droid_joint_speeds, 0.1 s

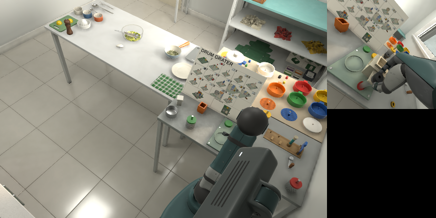R joints 80 22 135 -14 0, 152 -439 999, 0 0 -100, 17 -98 0, 18, tips 15 22 124, 15 66 125, 6 44 69. Torso joints 734. Base. Camera -20 417 2150, 41 -47 -78, -69 -72 7

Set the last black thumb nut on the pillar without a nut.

[0.00, 0.00, 0.00, 0.00, 0.00, 0.78, -0.057, 0.018, 0.000, 0.058, -0.021, 0.000, 0.000, 0.000, 0.000, 0.000, 0.000, 0.000, 0.00]
